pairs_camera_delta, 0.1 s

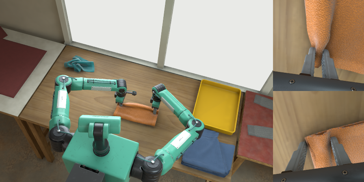R 135 133 2091, -6 67 74, -28 70 -66, 47. L -108 90 2109, -3 59 80, -29 76 -58, 13. Base. Camera 1780, 3 -59 -81

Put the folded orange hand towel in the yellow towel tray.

R: position x=-1 y=+5 z=+0 rotation rx=+0.5 ry=+0.1 rz=-0.1 grip=-6 | L: position x=-1 y=+3 z=+3 rotation rx=-0.2 ry=-0.1 rz=+0.1 grip=-7 | base forward=+0 left=+0 turn_left=+0.0
